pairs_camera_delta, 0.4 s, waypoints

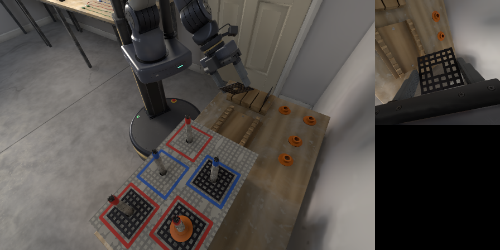R 146 -122 549, 55 77 32, 56 -6 -83, 78. Base. Camera 609, -6 -61 -79

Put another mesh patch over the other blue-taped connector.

position x=-72 y=+24 z=-59 rotation rx=+20.4 ry=+26.2 rz=+5.7 grip=-6 | base forward=+0 left=+0 turn_left=+0.0
